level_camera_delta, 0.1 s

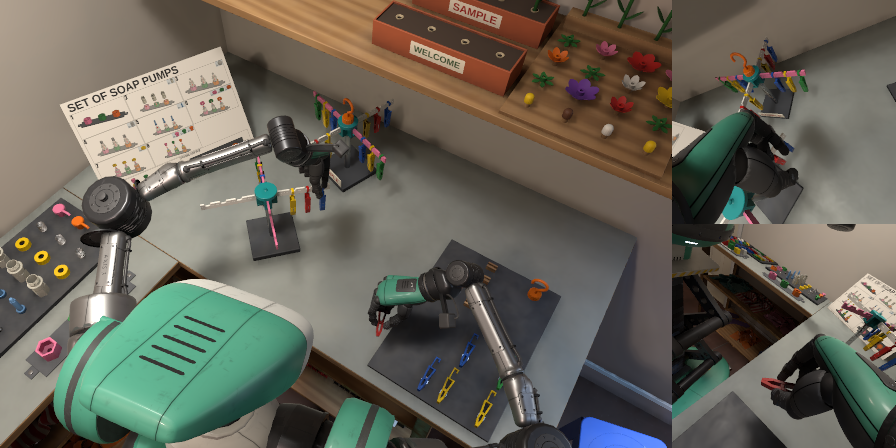R 90 1074 508, -24 96 -17, -95 -20 24, 2, tips 15 34 124, 16 60 125, 6 44 66, -10 41 59, -21 40 54. L -35 943 765, 9 97 -22, -29 -19 -94, 9, tips 15 -30 125, 15 -64 125, 6 -43 74, -10 -40 66, -21 -39 59. Base. Camera 1181, 0 82 58, 100 0 0

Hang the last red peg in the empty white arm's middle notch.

R464477537528479505498t501507498i501491497m500500499r500501498l500501499 L502490462484537485499t500500500i501500500m500500500r500500499l500500500 B500500500
